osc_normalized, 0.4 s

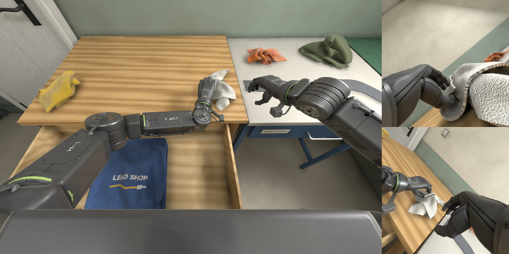R 484 -219 271, 32 12 -94, 88 33 34, 35, tips 12 16 104, 18 63 106, 4 63 105, -11 63 102, -23 65 92. L 618 -89 186, 80 -17 -57, -56 13 -82, 21, tips 13 -22 104, 18 -56 105, 3 -56 105, -11 -56 102, -23 -58 92. Base. Head 0 57. Camera 123 -2 640, 54 0 -84, 0 -100 0

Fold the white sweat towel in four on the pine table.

[0.000, 0.000, 0.000, 0.000, 0.000, 0.000, 0.14, 0.000, 0.000, 0.000, 0.000, 0.000, 0.000, 0.000, 0.000, 0.000, 0.000, 0.000, 0.000, 0.000, 0.000, 0.000, 0.000, 0.000, 0.000, 0.000, 0.000, 0.000, 1.00, 0.001, -0.019, 0.000, 0.000, 0.030, 0.001, 0.000, 0.034, 0.001, 0.000, 0.042, 0.000, -0.001, 0.036, 0.000, 0.000, 0.000, 0.000, 0.000, 0.000]
